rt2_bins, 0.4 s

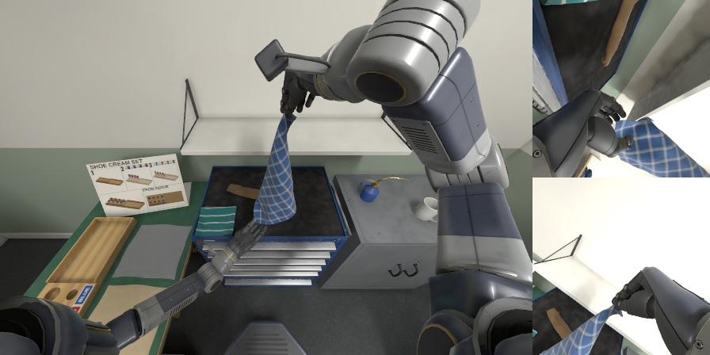R 476 -44 1532, 41 18 -89, 88 16 44, 0, tips 13 45 125, 22 49 125, 4 51 127, -13 47 122, -28 49 109. L 450 37 1135, 37 -60 71, -71 31 63, 34, tips 15 -22 124, 21 -71 126, 4 -71 126, -13 -72 122, -27 -74 109. Base. Head 0 46. Camera 114 0 1698, 70 0 -72, 0 -100 0

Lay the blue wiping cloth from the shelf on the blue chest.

0 128 128 128 128 128 128 254 128 128 128 128 128 128 128 128 128 128 128 128 128 128 128 128 128 128 128 128 128 196 128 124 128 128 134 128 128 134 128 128 134 128 128 132 128 128 128 128 128 128
